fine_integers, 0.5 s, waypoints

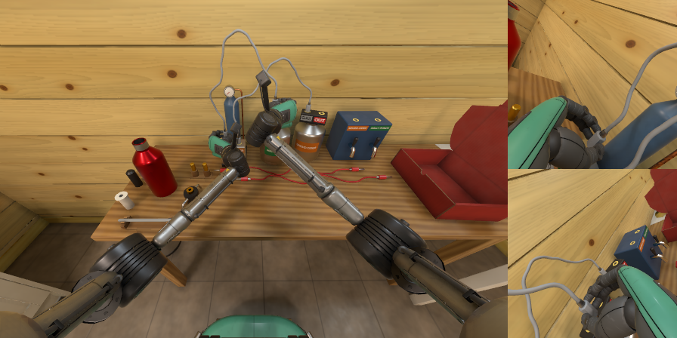R 683 -71 292, 95 23 -23, 24 -97 2, 13, tips 14 34 124, 23 61 125, 5 61 125, -10 43 56, -22 42 51. L 710 114 156, 96 -16 -24, -17 -98 -3, 13, tips 16 -34 124, 24 -62 125, 6 -61 124, -10 -43 56, -22 -42 51. Base. Head 0 38. Camera 130 0 524, 72 0 -69, 0 -100 0
68287,-7122,29204,-23471,-3028,-18557,1259,1445,3361,12364,2288,6143,12493,527,6096,12490,-1021,4290,5556,-2184,4160,5103,71025,11414,15566,24016,-2377,18779,1285,1621,-3388,12360,2350,-6220,12465,603,-6125,12436,-1000,-4291,5617,-2209,-4157,5078,0,0,0,6,6637

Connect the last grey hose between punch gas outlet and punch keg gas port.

68278,-7126,29216,-23467,-3026,-18559,0,1638,5493,11553,2126,4869,12013,555,5096,12003,-1056,4241,5596,-2110,4076,5199,70976,11423,14861,24018,-2379,18781,0,1721,-5488,11560,2191,-5095,12077,581,-5129,12033,-1010,-4312,5612,-2179,-4157,5069,1,6,4,13,6627
